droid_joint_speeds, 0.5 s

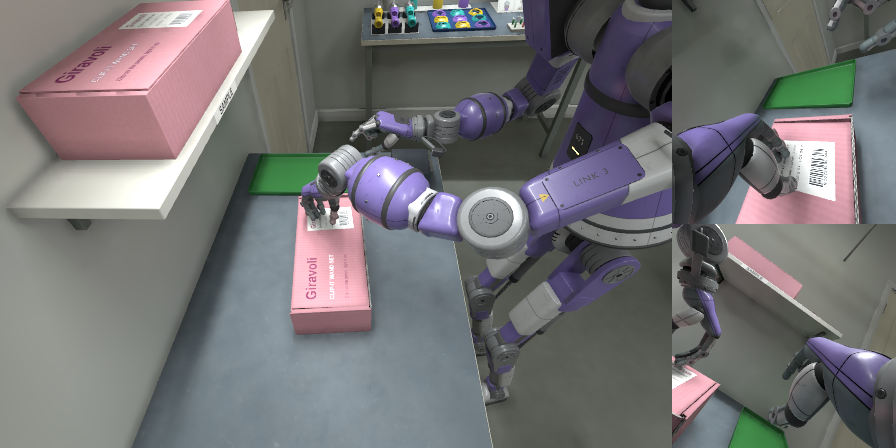R joints -12 30 -8 121 120 28 -96, 431 -259 985, 79 -8 -61, 61 -6 79, 29, tips 15 16 125, 15 78 125, 7 43 74, -10 40 66. L joints 69 7 -67 60 58 -57 -7, 540 -74 919, -5 7 -100, -60 80 8, 30, tips 15 -26 124, 21 -71 126, 4 -71 126, -12 -68 122. Torso joints 526. Base. Camera 523 555 1552, 0 -69 -73, -100 7 -6

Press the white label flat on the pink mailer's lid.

[0.01, 0.00, 0.00, 0.00, 0.00, 0.00, 0.00, 0.69, 0.000, 0.000, 0.000, 0.000, 0.000, 0.000, 0.000, 0.000, 0.000, 0.000, 0.000, 0.000, 0.00, -0.12, 0.03, -0.31, 0.06, 0.11, -0.21, 0.72, 0.000, 0.000, 0.000, 0.000, 0.005, -0.001, 0.000, 0.006, -0.001, 0.000, 0.000, 0.000, 0.000, 0.000, 0.000, 0.000]
